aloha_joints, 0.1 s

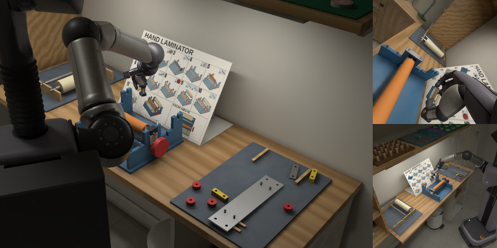R joints 129 -7 -48 96 -87 52 86, 542 -338 1036, 0 0 -100, 99 12 0, 20, tips 14 17 90, 14 62 92, 5 36 62, -8 34 55. Torso joints 816. Base. Camera -782 -38 1779, 79 -28 -54, -32 -95 2
[2.246, -0.130, -0.835, 1.667, -1.522, 0.906, 1.500, 0.24, 0.014, 0.017, 0.090, 0.014, 0.062, 0.092, 0.005, 0.036, 0.062, -0.008, 0.034, 0.055, 0.816, 0.000, 0.000, 0.000]

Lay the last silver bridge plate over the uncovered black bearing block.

[2.264, -0.048, -0.916, 1.770, -1.466, 0.851, 1.485, 0.24, 0.014, 0.017, 0.090, 0.014, 0.062, 0.092, 0.005, 0.037, 0.061, -0.008, 0.033, 0.055, 0.816, 0.000, 0.000, 0.000]
